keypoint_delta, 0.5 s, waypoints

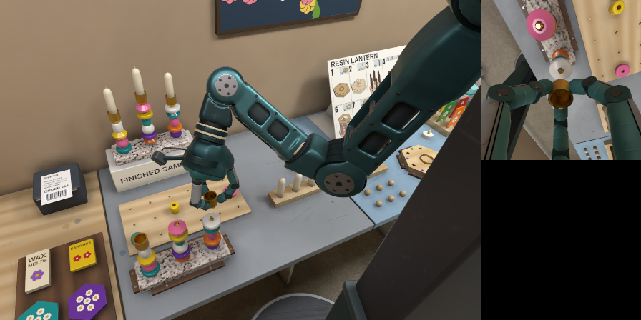R -49 512 430, 1 100 0, 43 -1 90, 24, tips 0 -20 151, 17 10 151, -18 10 152. Base. Camera 730, 2 68 73, 100 -3 0

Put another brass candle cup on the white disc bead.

R498523500511500511490501488t500514494i484490491m518489490 B500500501
